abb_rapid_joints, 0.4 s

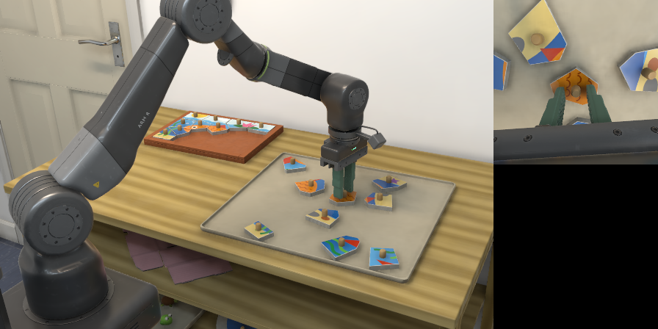R joints 25 54 63 0 63 77, 589 -322 31, 0 0 -100, -98 21 0, 28. Torso joints 408. Base. Camera -525 -791 683, 76 49 -44, 52 -85 -5
MoveAbsJ [25.3,53.6,63.4,0.0,63.0,77.0], vmax, fine, tool0;
g_MoveTo 28.2;
Set_torso [408.4];
Set_base [0.0,0.0,0.0];

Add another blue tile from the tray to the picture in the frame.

MoveAbsJ [25.3,53.7,63.6,0.1,62.9,76.9], vmax, fine, tool0;
g_MoveTo 7.2;
Set_base [0.1,-0.1,0.0];
